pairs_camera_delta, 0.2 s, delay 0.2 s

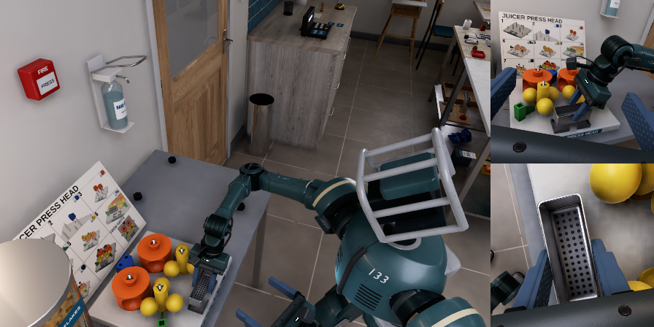R -130 369 1125, -24 91 34, -94 -30 15, 39. L 30 312 860, -76 -37 53, 64 -39 66, 110. Base. Camera 1078, 4 -78 -62

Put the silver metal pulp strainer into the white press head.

R: position x=-1 y=+8 z=+6 rotation rx=+1.6 ry=-1.2 rz=+1.8 grip=-10 | L: position x=+0 y=+0 z=+0 | base forward=+0 left=+0 turn_left=+0.0
